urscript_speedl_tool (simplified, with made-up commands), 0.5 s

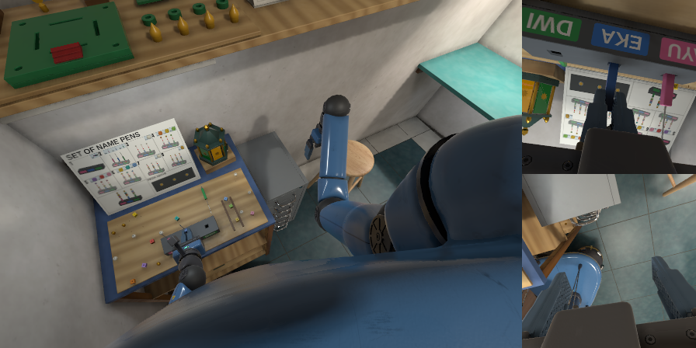R 227 701 506, 0 100 0, 94 0 35, 94. L -276 828 221, -36 57 74, -90 1 -44, 10. Base. Camera 928, 0 87 50, 100 0 0

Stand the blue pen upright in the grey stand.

right: speedl(in_tool([0.000, 0.000, 0.000, 0.00, 0.00, 0.00]), a=5)
right: rq_move(0)
left: speedl(in_tool([0.001, 0.000, 0.000, 0.00, 0.00, 0.01]), a=5)
left: rq_move(235)
set_base([0.000, 0.000, 0.000])
